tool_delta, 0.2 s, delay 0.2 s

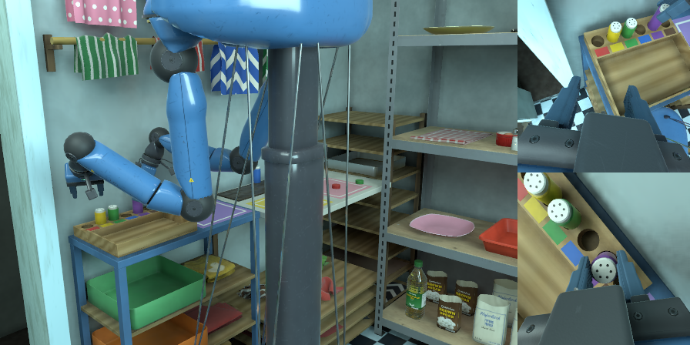R -439 497 1664, -40 91 -12, -29 0 96, 35. L -494 387 1351, -21 71 68, 95 0 30, 60. Base. Camera 1323, 0 24 97, 100 1 0

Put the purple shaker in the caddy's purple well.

R493500513500500500465 B500500500
